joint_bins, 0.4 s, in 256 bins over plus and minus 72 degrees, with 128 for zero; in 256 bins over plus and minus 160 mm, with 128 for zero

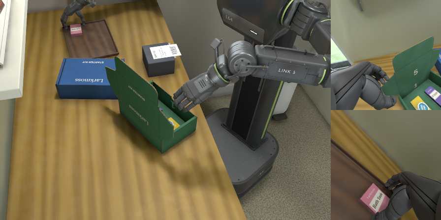R joints 92 85 -118 66 97 -28 6, 462 -666 37, 1 0 -100, 91 -41 1, 66, tips 13 0 105, 17 79 105, 4 79 105, -11 79 102, -23 77 91. L joints 106 56 -96 104 91 -52 51, 559 151 265, -7 -42 -91, -99 14 0, 36, tips 12 -15 104, 18 -64 105, 4 -64 105, -10 -64 102, -23 -66 92. Torso joints 709. Base. Camera 1058 618 958, -45 -50 -74, -75 66 1

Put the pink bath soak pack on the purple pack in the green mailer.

124 125 125 128 119 133 143 196 128 130 128 128 126 128 128 126 128 128 126 128 129 127 129 128 128 128 128 128 128 128 114 128 128 128 128 128 128 128 128 128 128 128 128 128 128 128 128 128 128 128
